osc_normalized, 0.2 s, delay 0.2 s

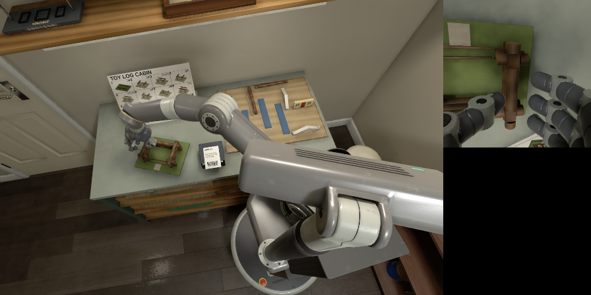R 584 569 120, 12 21 -97, 46 86 24, 28, tips 0 -27 176, 30 24 178, 0 24 178, -30 25 178. Base. Camera -70 266 1137, 45 -6 -89, -27 -96 -7

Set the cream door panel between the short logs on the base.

[0.000, 0.000, 0.000, 0.000, 0.000, 0.000, 0.64, 0.000, 0.000, 0.000, 0.000, 0.000, 0.000, 0.000, 0.000, 0.000, 0.000, 0.000, 0.000, 0.000, 0.000, 0.000]
